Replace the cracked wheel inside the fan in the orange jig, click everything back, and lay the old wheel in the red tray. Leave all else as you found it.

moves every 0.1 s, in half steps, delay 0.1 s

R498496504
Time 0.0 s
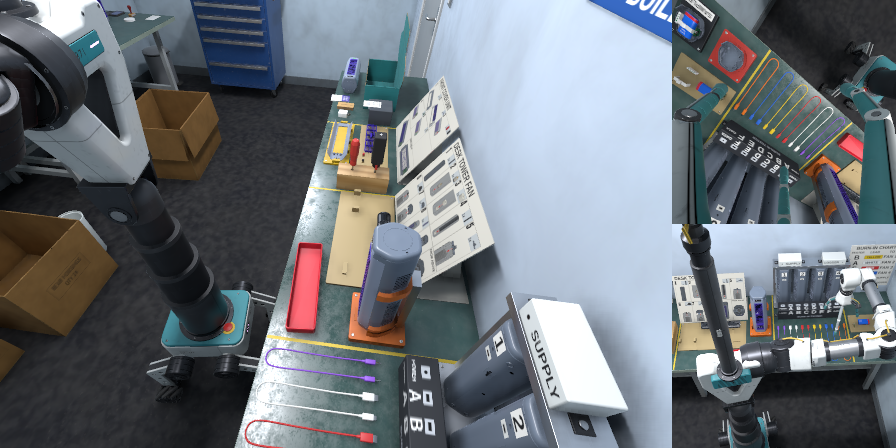C548 R475611237500600500496500600175t500404700i583548700m417548700e385534232

R498492504e499480502
R498476504e502442505
R497458501e502402510
R497444503e505378513
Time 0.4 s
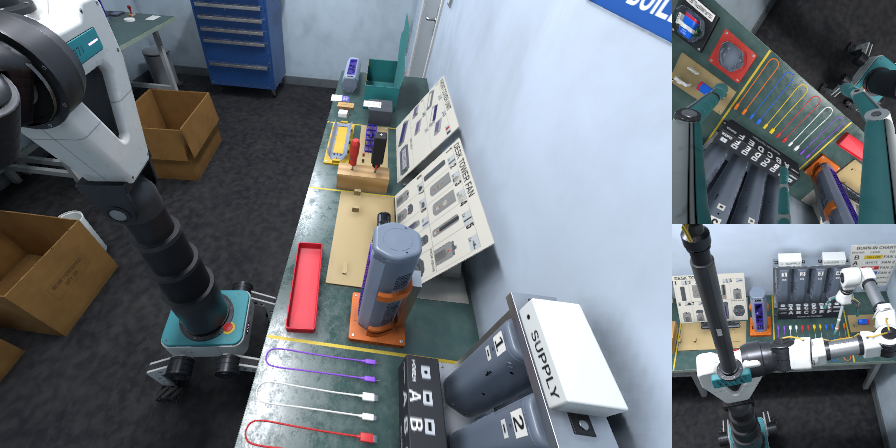C548 R475609237500600500496500600175t500404700i583548700m417548700e386531232

R498442504e509374515
R500452504e512388517
Re512412517
R499486502
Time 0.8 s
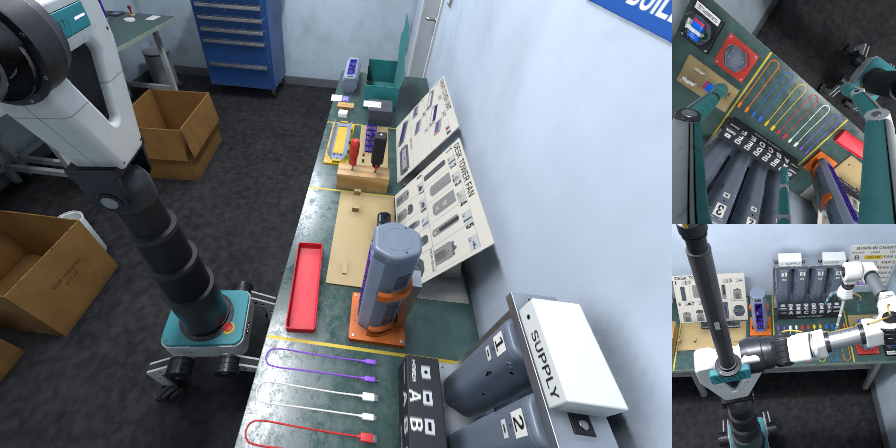C548 R475601237500600500496500600175t500404700i583548700m417548700e387511235

hold
hold
hold
hold
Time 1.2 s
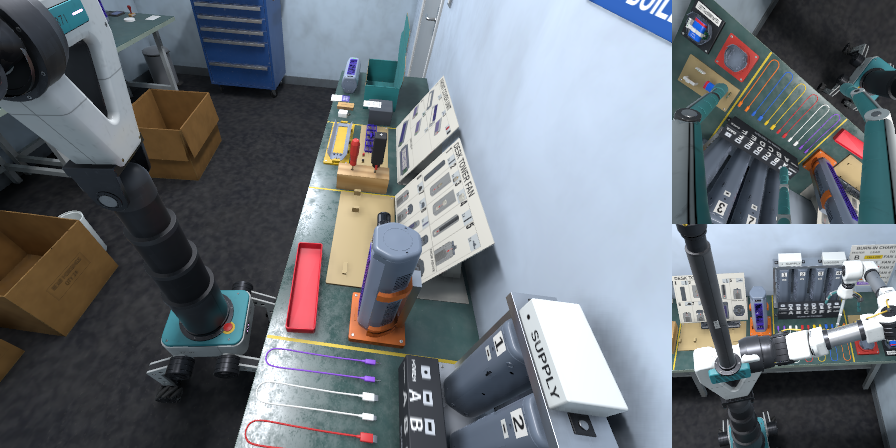C548 R475600237500600500496500600175t500404700i583548700m417548700e388505236

hold
B501506498
B502518494
B503531490
B505542486
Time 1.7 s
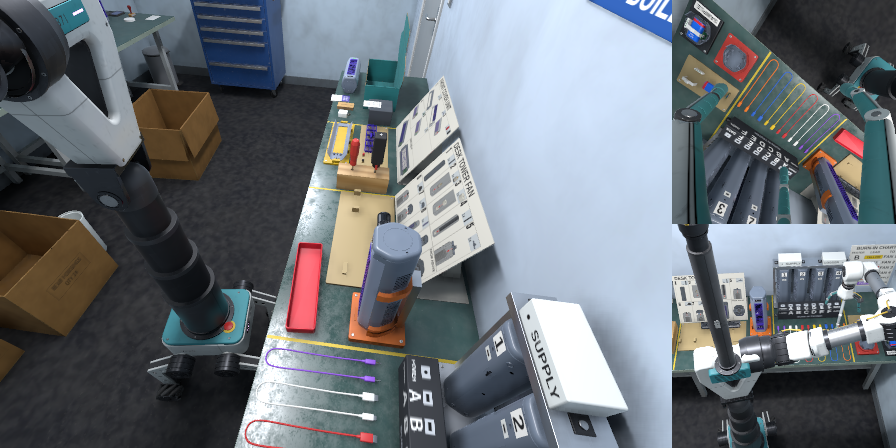C548 R474601238500600501497499600175t500404700i583548700m417548700e387505239

B506552483
B507559480
B508563479
B508565478
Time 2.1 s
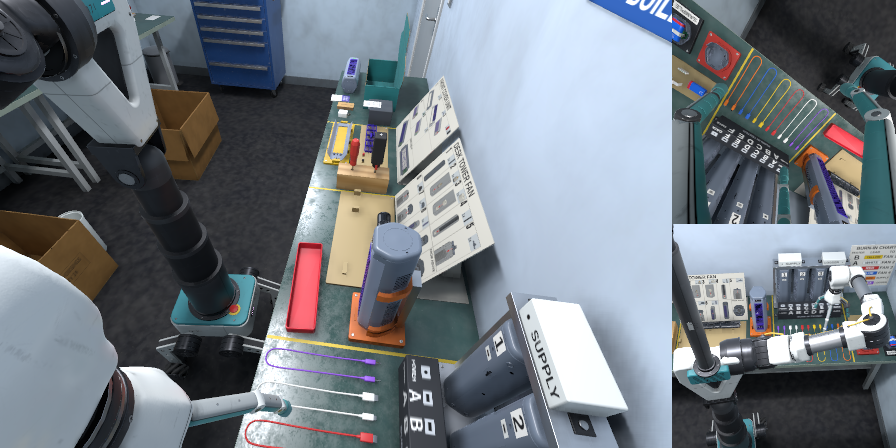C548 R470600254500600500501500600175t500404700i583548700m417548700e382504260

B508564478
B508560479
B507554481
B505546484
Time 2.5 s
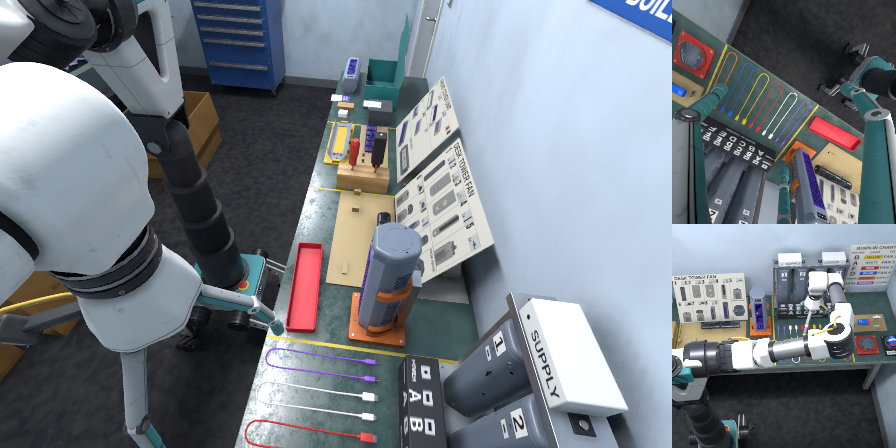C548 R464599280500600500508500600175t500404700i583548700m417548700e377504288

B504537488
B503525492
B502513496
hold
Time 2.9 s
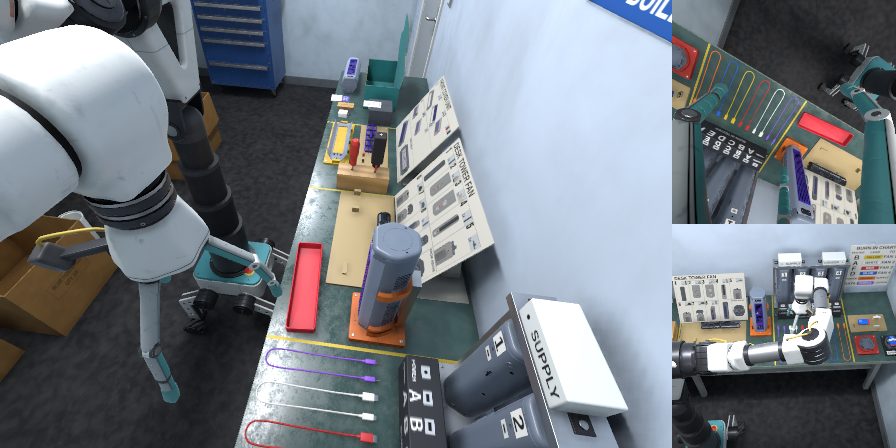C548 R462599293500600500512500599175t500404700i583548700m417548700e376505305

hold
hold
hold
hold
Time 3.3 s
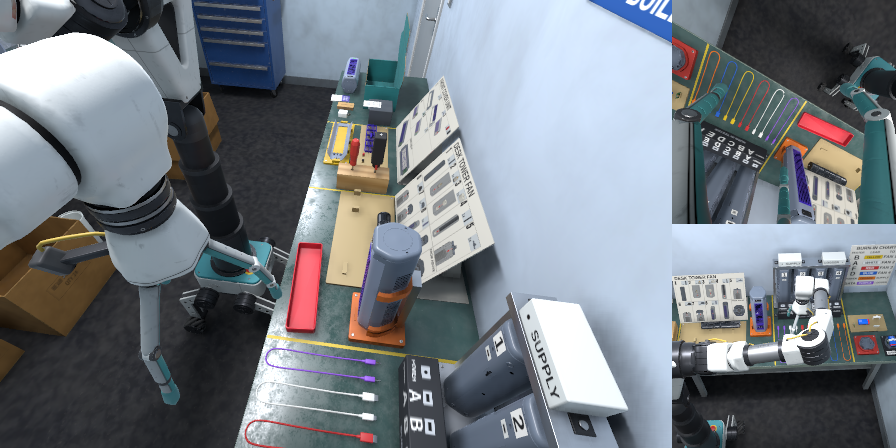C548 R461601292500600501512499599175t500404700i583548700m417548700e376505305

R499480511t500501500i499500500m501500500 B500500500
R498468508t500507500i494497500m506497500
R498442504t500512500i490494500m510494500
R499416502t500511500i490494500m510494500
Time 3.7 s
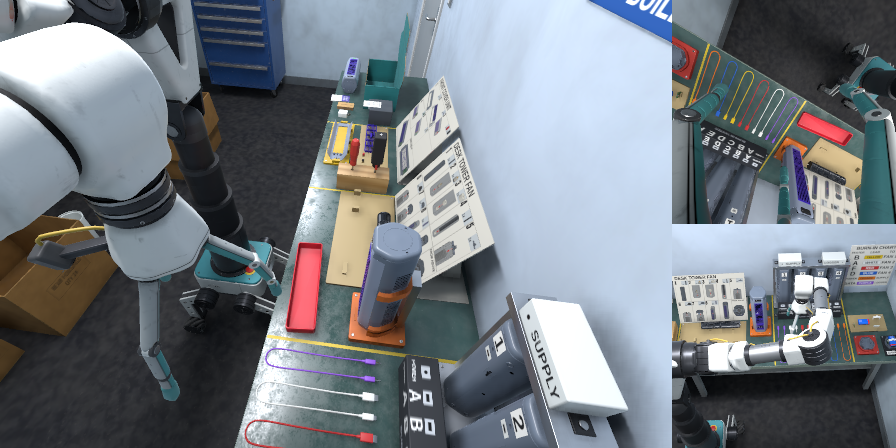C548 R462598293500600500512500599175t500406700i581547700m419547700e375504306

R498392504t500511500i491494500m509494500
R498382505t500511500i491494500m509494500
R498380504t500511500i491495500m509495500
R498388504t500511500i490495500m510495500
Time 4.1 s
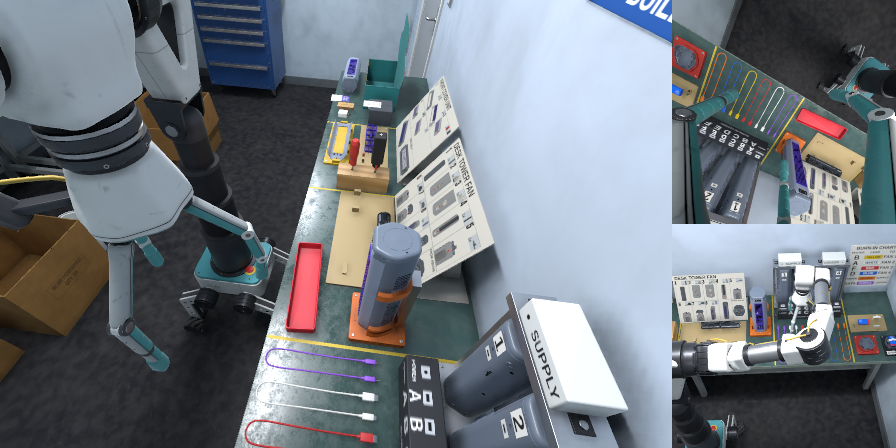C548 R462586293500600500512500599148t500420700i569540700m431540700e374500308

R499412502t500511500i490495500m510495500
R498438504t500504500i494497500m506497500
R498466504t500521499i473485499m527484499
R498482504t500502500i498499500m502499500
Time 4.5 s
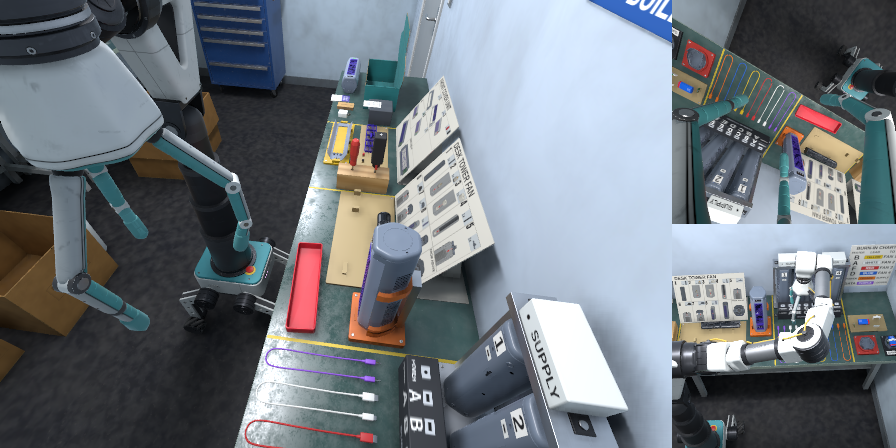C548 R462568293500600500512500599117t500435700i556533700m444533700e373495310

Rt500515499i483490499m517490499
Rt500491500i512506500m488507500
hold
Ri512507500
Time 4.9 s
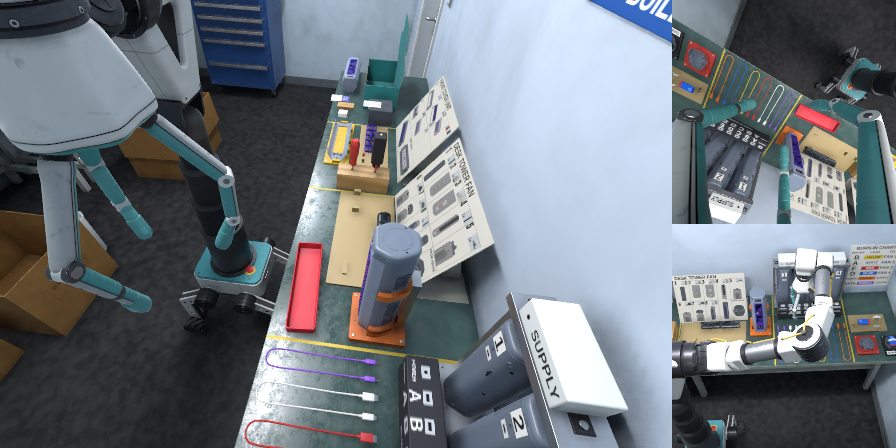C548 R462566293500600500512500599087t500447699i542524700m458524700e374494310

hold
hold
R498496505
hold
hold
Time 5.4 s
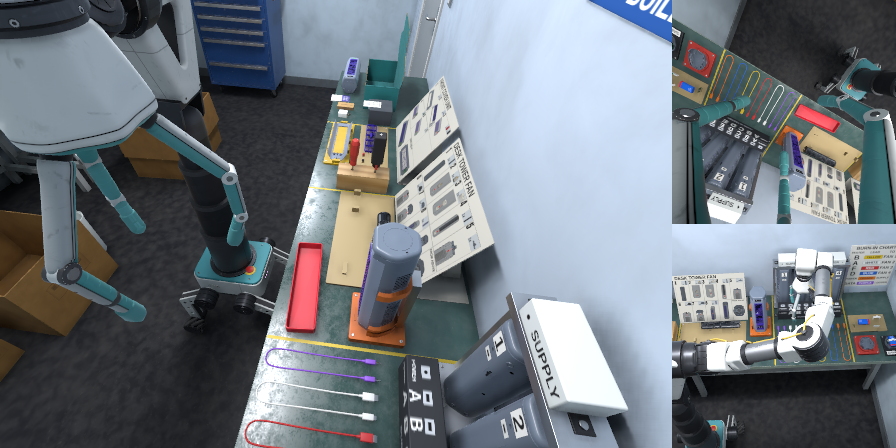C548 R462566293500600500512500599112t500438699i554531700m446531700e374494310

R498496504
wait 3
R503498508501498498500
R509500515504498495500
R520502524507494490500
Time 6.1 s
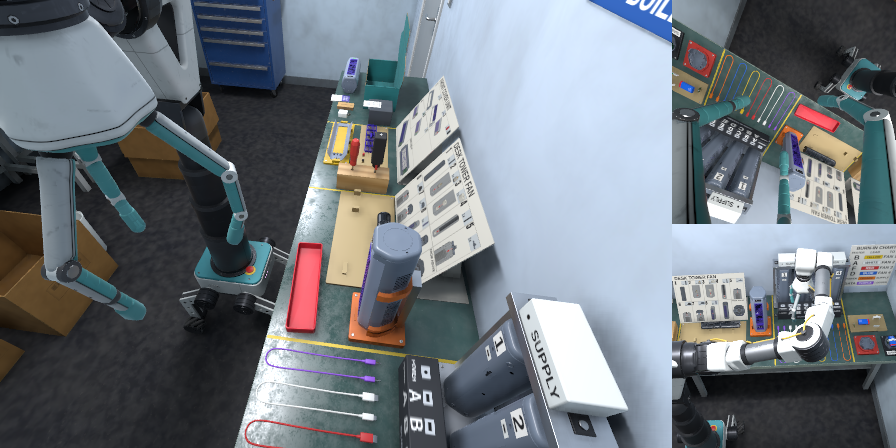C548 R462566293500600500512500599112t500438699i554531700m446531700e373494311

R529502533510492487500e500518491
R539502544513490482500e499516493
R549502557517488477500e499518493
R559500569520486472500e497520492
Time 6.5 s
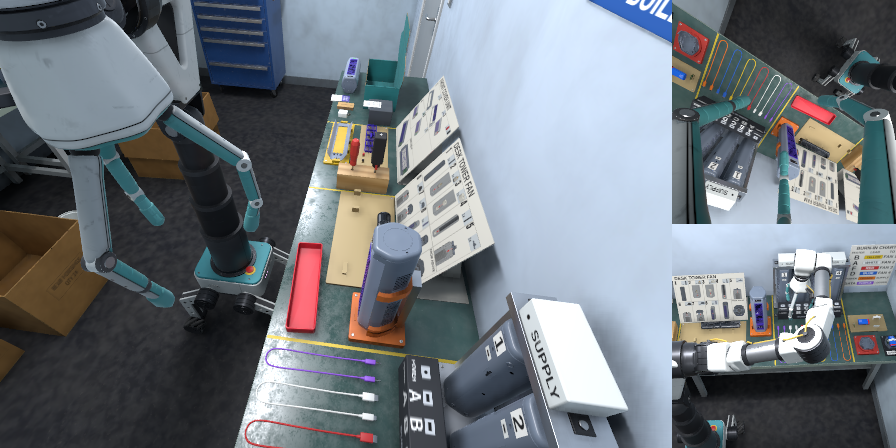C548 R466566298506600505508494600112t500438699i554531700m446531700e373496310

R565494578524484467500e496526489
R573486586527484464500e497528488
R579478598530484459500e497530488
R584468604533486456500e497532488
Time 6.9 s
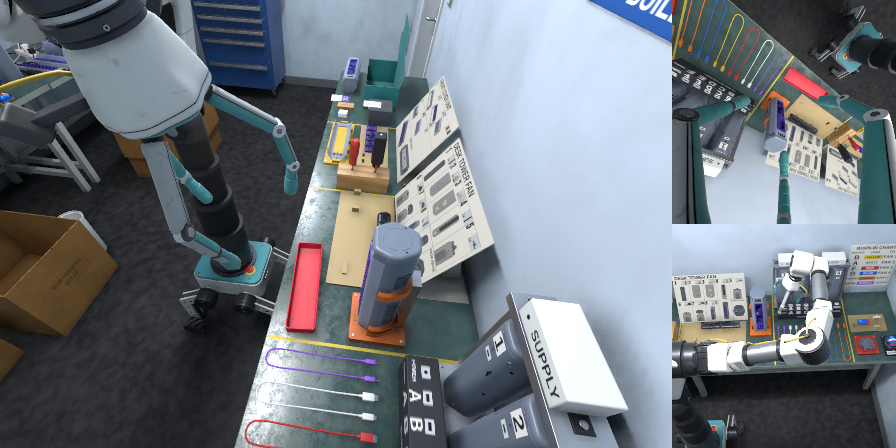C548 R476566309520597517499483599112t500438699i554531700m446531700e373499308

R588456611535488452500e497534488
R590444611539490449500e498538486
R591430610540494446500e498540486
R589418604545500446500e498542486
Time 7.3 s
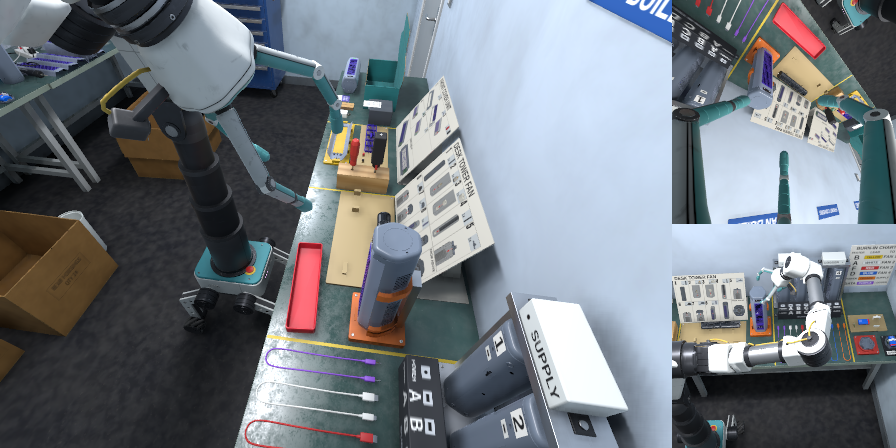C548 R494559329543582538483466592112t500438699i554531700m446531700e374504307

R587406595546506446500e500544487
R583398582548512447500e504546486
R582396566548518452500e502546486
R578400547549524456500e507548485
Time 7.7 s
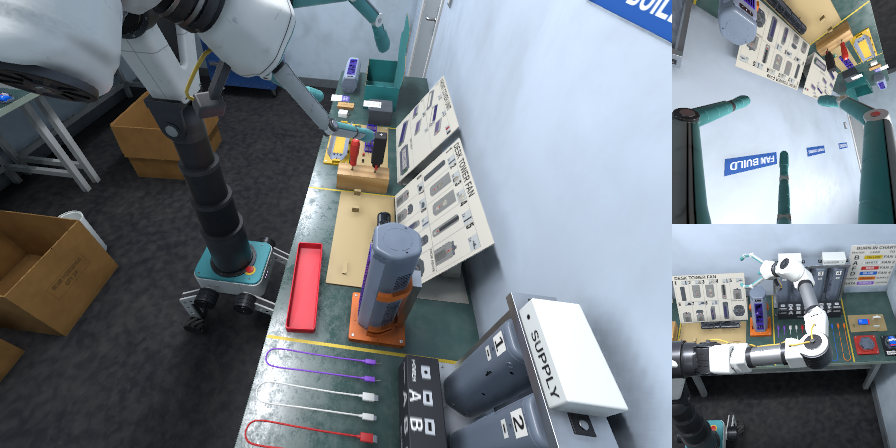C548 R511543346564553555471451582112t500438699i554531700m446531700e374509304

R573412527550532463500e508550486
R570428510548538471500e511554485
R566452495548542482500e513552486
R560484484545544494500e515550487
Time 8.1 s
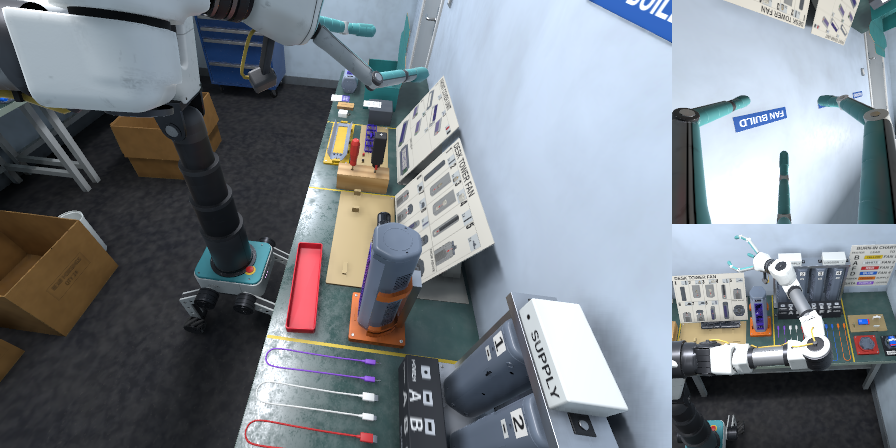C548 R525526352582522554471436571112t500438699i554531700m446531700e376516302

R554520478541546508500
R545554474537548521500e523550488
R534576469530548531500e522544490
R524584456523548541500e522538490
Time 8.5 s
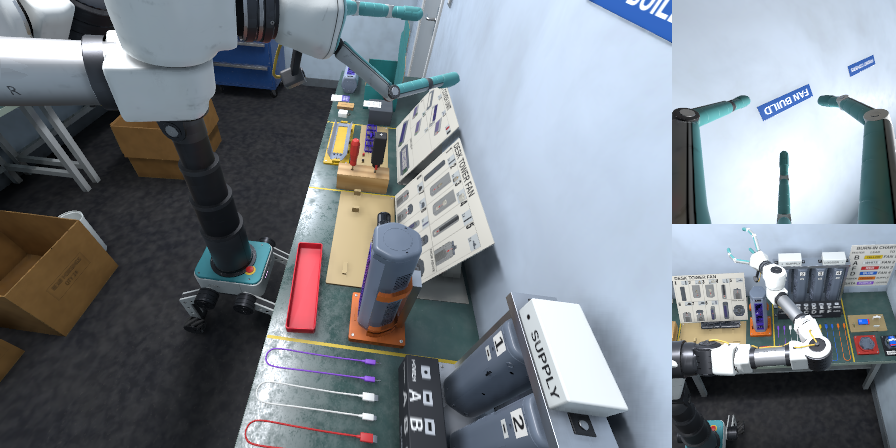C548 R534525348592511538484422560112t500438699i554531700m446531700e380524300

R512580435516550547500e520524494
R497572415510548551500e517514497
R477566406505546555500e512504499
R454560413506540560500e512506499
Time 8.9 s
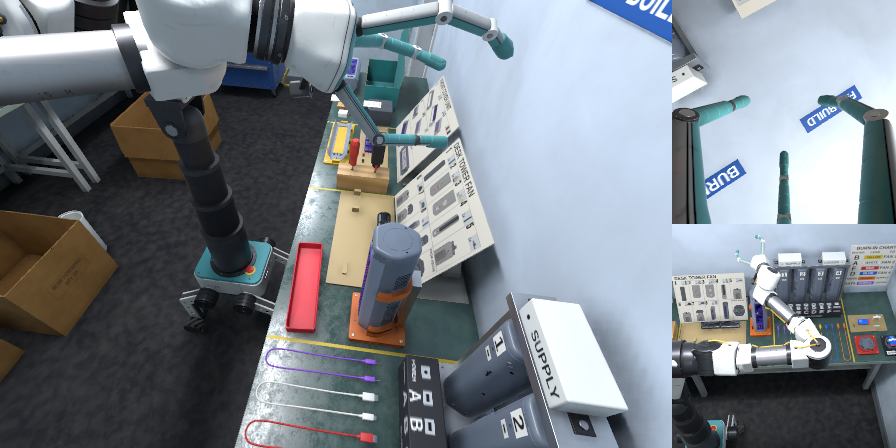C548 R538541335594531512522415547112t500438699i554531700m446531700e384529299

R432560436505530566500e512504499
R412562466503516570500
R395562498496496575500
R397556523484468569500
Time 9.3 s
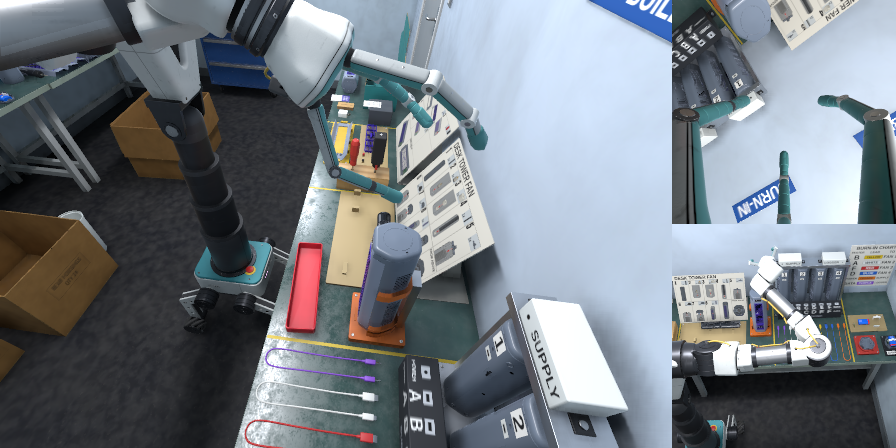C548 R528554321579562497558428537112t500438699i554531700m446531700e386530298

R419542538472442557500
R453532540462424540500
R481524537457416527500
R498520532457414518500
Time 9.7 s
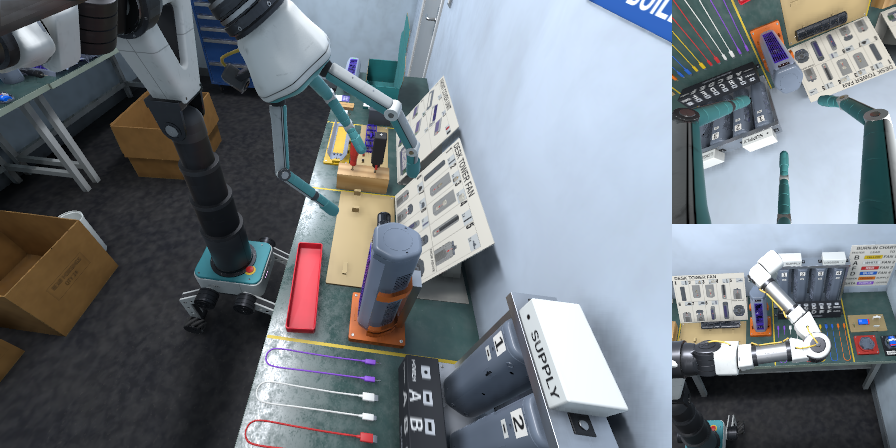C548 R514563325556583502568453556112t500438699i554531700m446531700e392532297

R506514531457414511500
R507512532459414508500
R507508532461414509500
R506506531462416507500
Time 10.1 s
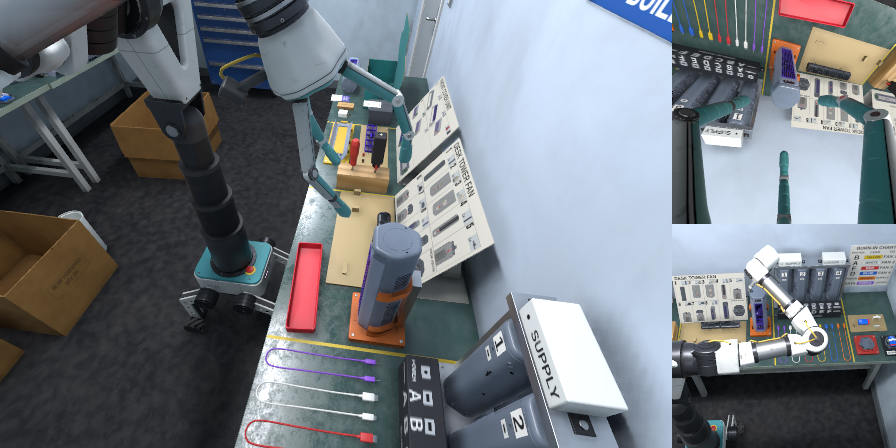C548 R512568331544590506529480593112t500438699i554531700m446531700e402537297

R506504529464418508500
R505504528466420507500
R505502528468422507500
R505500527469424506500
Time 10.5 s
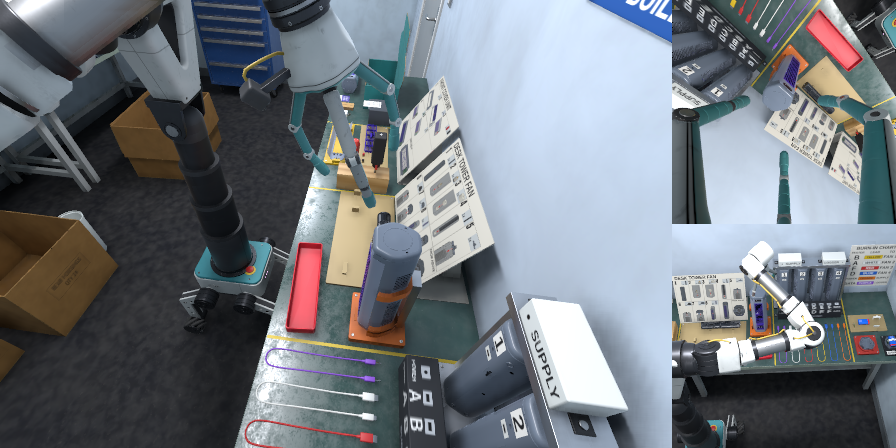C548 R513569335537593506483500598112t500438699i554531700m446531700e412542298

R505498527471426506500e522472501
R504498526473430507500
R501494522475434506500
R501496522478438505500
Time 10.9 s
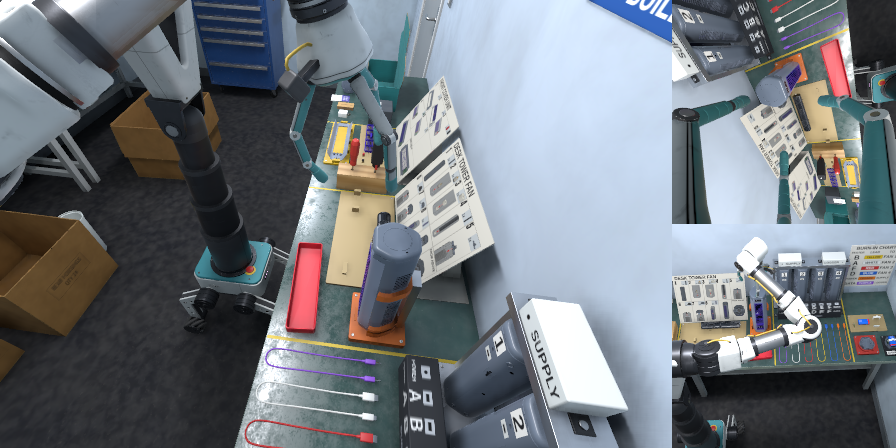C548 R514570339530595504443515581112t500438699i554531700m446531700e418540299

R502496519478440505500
R502494519480444506500
R500494515481448507500
R500494515484454506500
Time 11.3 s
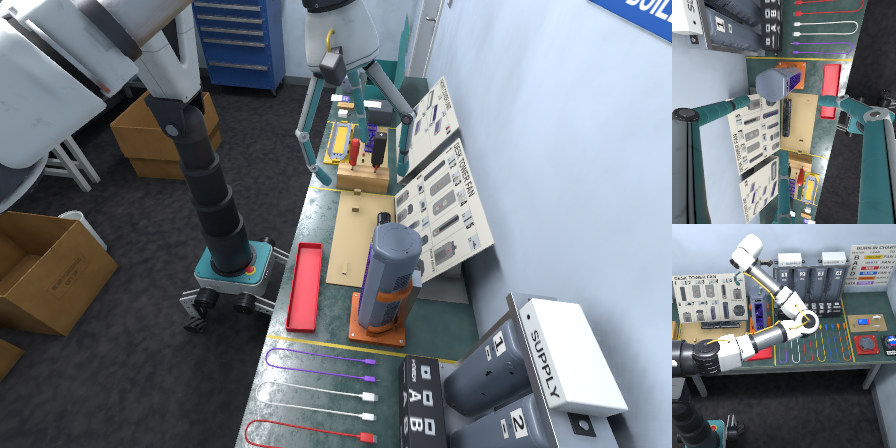C548 R515569342526597502418521554112t500438699i554531700m446531700e424540301

R500494513485460504500
R500492513488464503500
R499492511489468504500
R499494511489472504500
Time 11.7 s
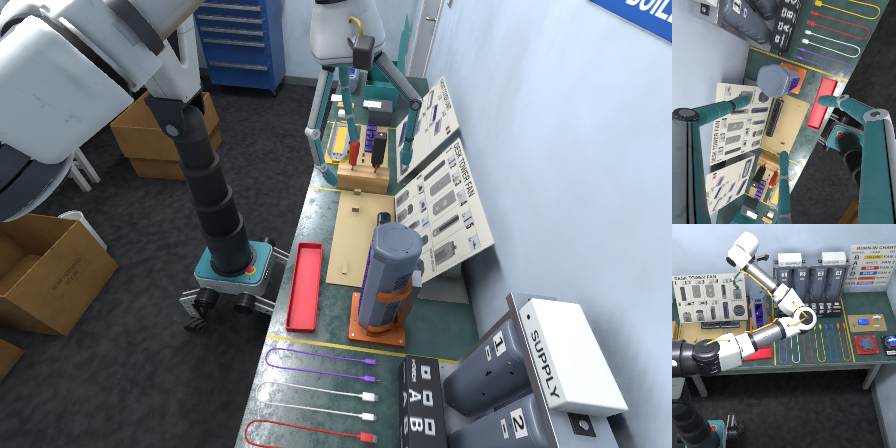C548 R515569343523597500408522532112t500438699i554531700m446531700e429540302

R498496508492478503500
R498496508495484502500
R498496505496488500500
Re477452492
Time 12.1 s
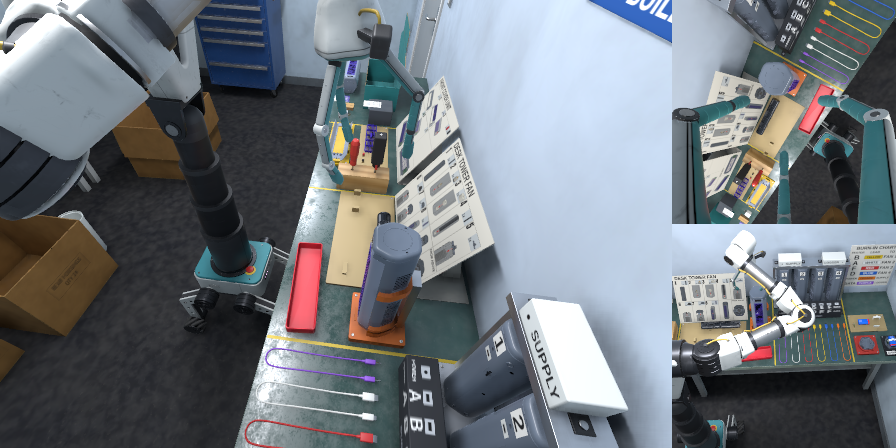C548 R515568344521598498403521515112t500438699i554531700m446531700e431540303

Re476452491
R498496504
Re476452491
Re476452491
hold
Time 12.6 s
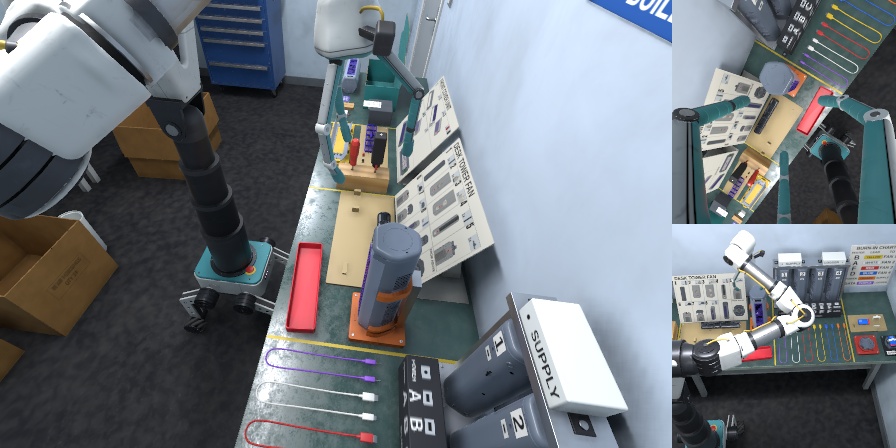C548 R515568344521598497403521512112t500438699i554531700m446531700e431540303

hold
R504506502501500503500e493498497
R511518496500500504500e495492498
R528544486500500509500e509500504
R545568479500500513500e522516510
R559590472502500519500e536528517
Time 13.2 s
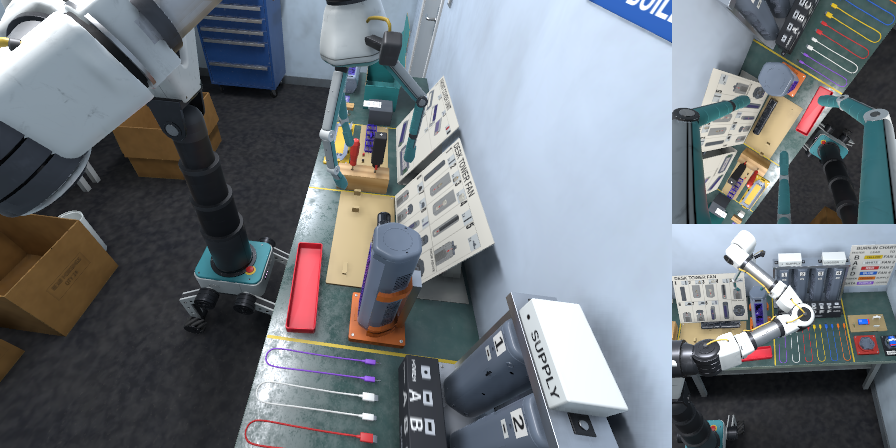C548 R517571343519598498403519512112t500438699i554531700m446531700e432539303

R565602468502500521500e546534523
R568602467502500521500e551536528
R562598469501500518500e550534530
R551580475500500513500e543528526
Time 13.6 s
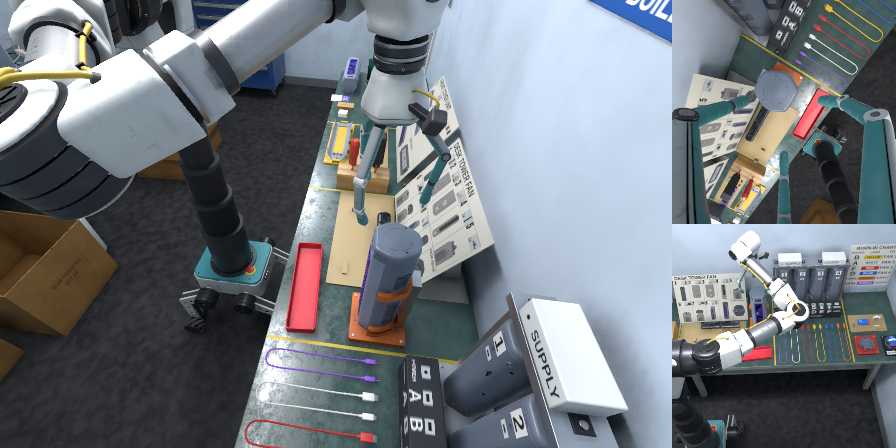C548 R526587338507600500401507512112t500438699i554531700m446531700e440544307

R537560482500500509500e535518520
R519532491
R508512497499500502500
hold
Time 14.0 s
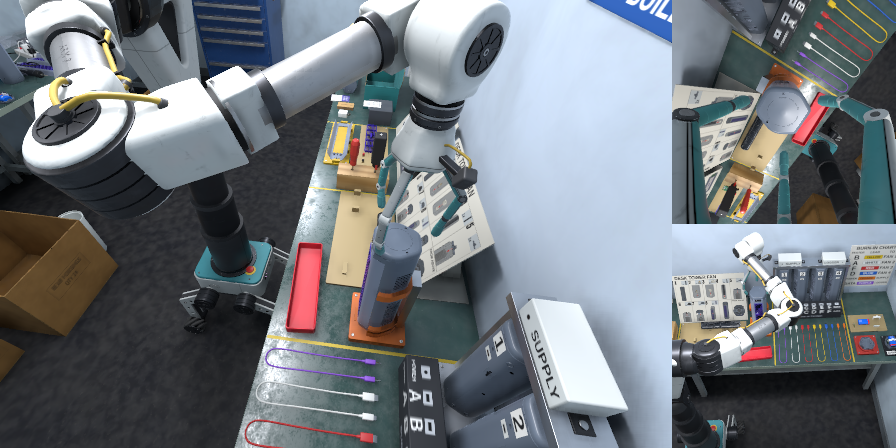C548 R533599334499600501401499512112t500438699i554531700m446531700e447548311

hold
R498498504
hold
Rt500504500i497498500m503498500
R498500504t500510500i488493500m512493500
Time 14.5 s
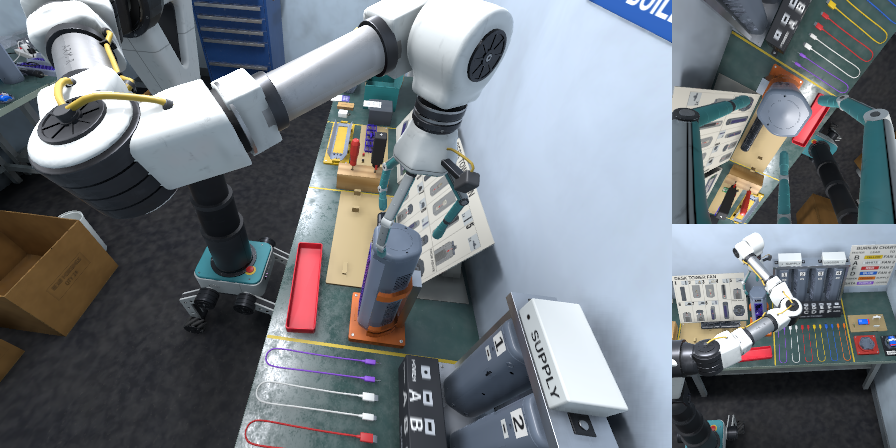C548 R534600334499600500401499512112t500438699i554531700m446531700e447548311

R499506502t500501500i500499500m500500499
R499512502t500499500i501500500m499500500
R499518502499500497500t500497500i504502500
R499522502
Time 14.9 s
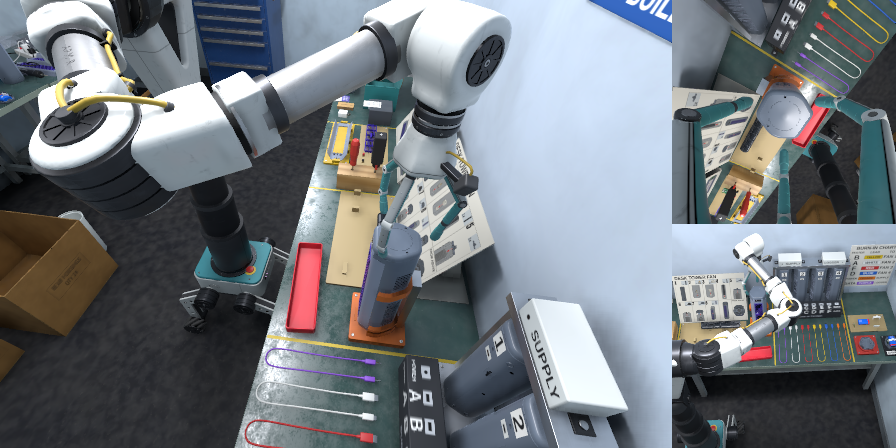C548 R534601334499600500401499512105t500441700i551529700m449529700e447548311

R498524504
R497526503
R498524504
R497518501
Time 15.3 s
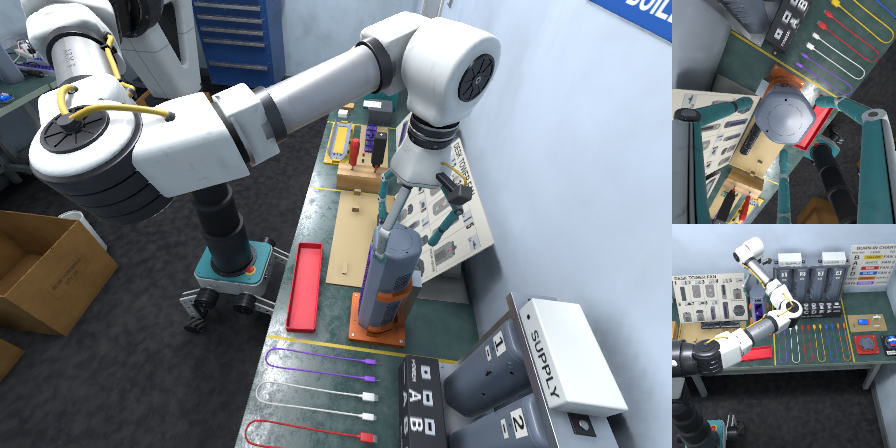C548 R534606334500600500401500512105t500441700i551529700m449529700e446550311

R497510501
hold
R498500504
Rt500502500i499500500m501500500
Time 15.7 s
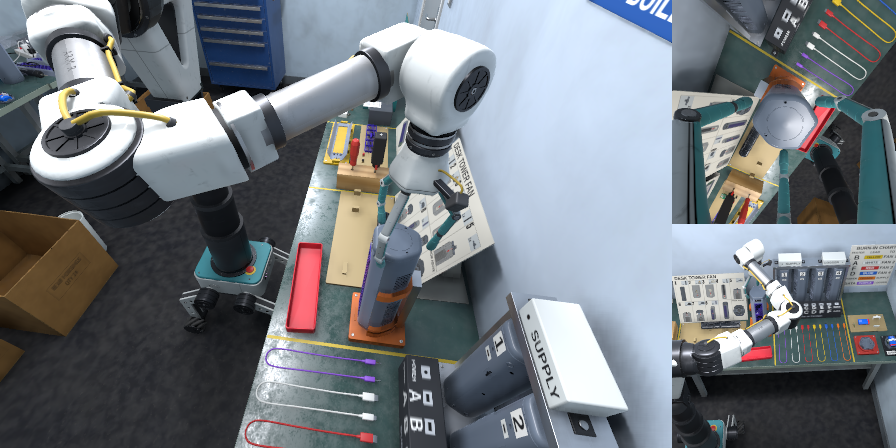C548 R534608334500600500401500512105t500441700i551529700m449529700e446551311

R498498504t500507500i494497500m506497500
Rt500512500i490494500m510494500
Rt500502500i498499500m503499500
Rt500517498i479488497m521488497
Rt500533493i458476489m542476489
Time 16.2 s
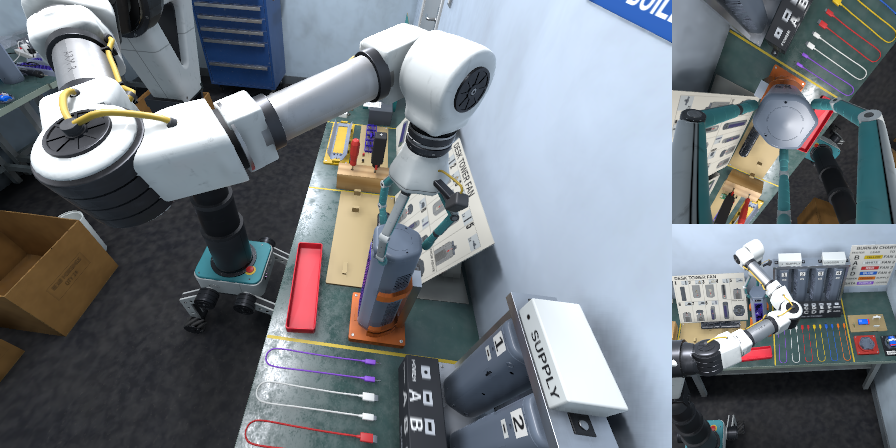C548 R534608334500600500401500512089t500451700i545525700m455526700e446551311

Rt500551485i438464475m562464475
Rt500544488i443467479m557467479
Rt500535492i451471485m548471485
Rt500527496i460476490m540476490
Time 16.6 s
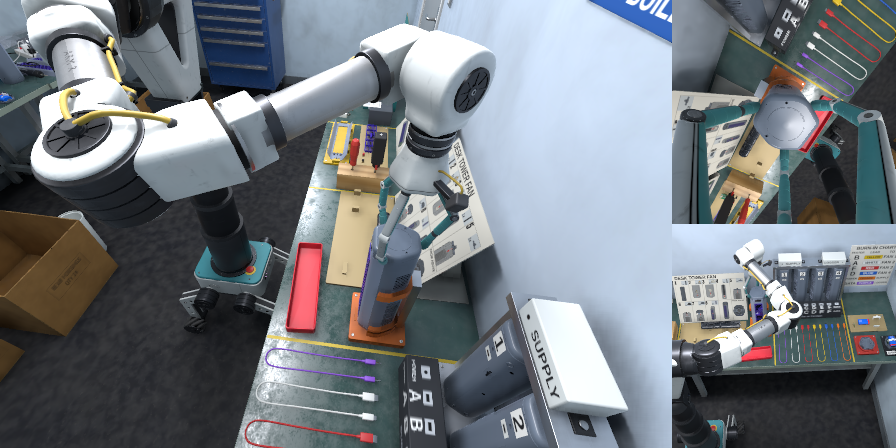C548 R534608334500600500401500512084t500455698i543525699m457525699e446551311

Rt500521497i467480493m532480493
Rt500518498i472483495m528483495
Rt500517498i473484495m527484495
hold
Rt500519498i471484495m529484495
hold
R497494503
R497490503
R498486504
R498480504
R498472504
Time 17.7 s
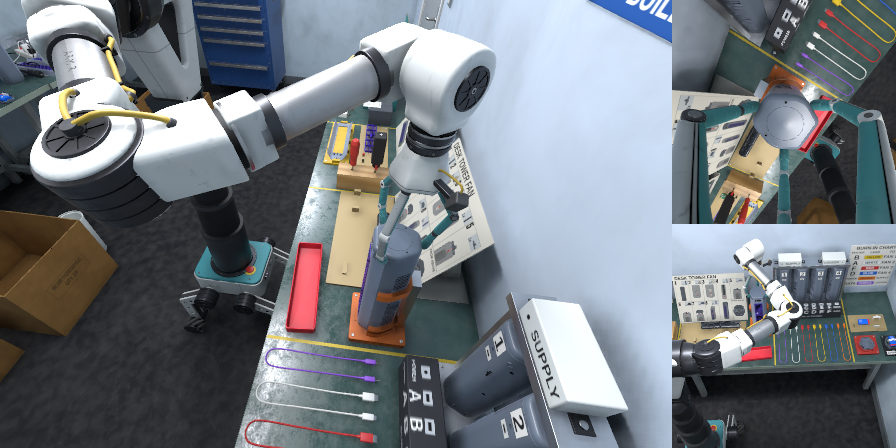C548 R534608334500600500401500512084t500454699i543525699m457525699e446551311

R498462504
R497456503
R499456502
R499462502
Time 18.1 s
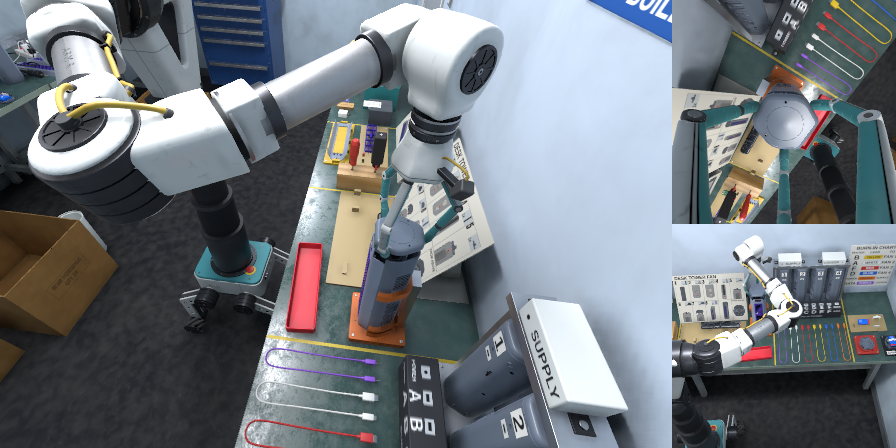C548 R534602334501600500401501512084t500454699i543525699m457525699e447549311

R497472503
hold
hold
hold
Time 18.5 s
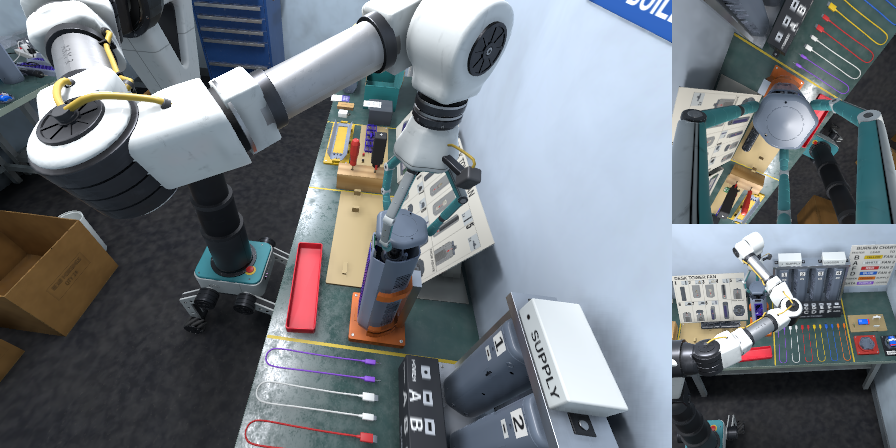C548 R534598334500600500401500512084t500454699i543525699m457525699e447548311

Rt500519497i471485494m529485494
hold
R498496505
R495496515
R493496530
R488494560
